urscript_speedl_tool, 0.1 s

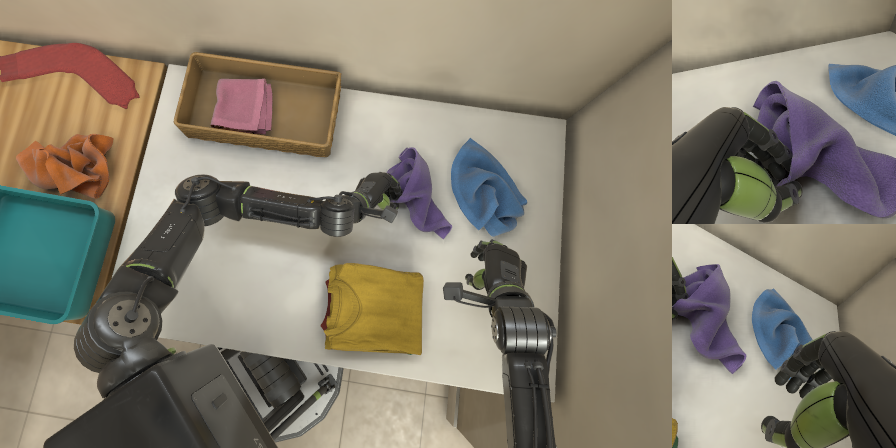R 276 745 56, -7 100 2, 38 0 93, 33, tips 15 23 124, 21 71 125, 4 71 125, -12 71 121, -27 73 109. L 143 871 226, 56 82 -13, -22 -1 -98, 9, tips 15 -34 124, 21 -58 126, 4 -58 126, -13 -59 122, -27 -61 109. Base. Camera 897, 0 98 19, 100 0 0

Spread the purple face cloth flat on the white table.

speedl(in_tool([0.000, 0.000, 0.000, 0.00, 0.00, 0.00]), a=5) # right
rq_move(168) # right
set_thumb([0.000, 0.000, 0.000]) # right
set_index([0.000, 0.000, 0.000]) # right
set_middle([0.000, 0.000, 0.000]) # right
set_ring([0.000, 0.000, 0.000]) # right
set_little([0.000, 0.000, 0.000]) # right
speedl(in_tool([0.000, 0.000, 0.000, 0.00, 0.00, 0.00]), a=5) # left
rq_move(255) # left
set_thumb([0.000, -0.012, 0.000]) # left
set_index([0.000, 0.021, 0.000]) # left
set_middle([0.000, 0.019, 0.000]) # left
set_ring([0.000, 0.019, 0.000]) # left
set_little([-0.003, 0.028, 0.001]) # left
set_base([0.000, 0.000, 0.00])
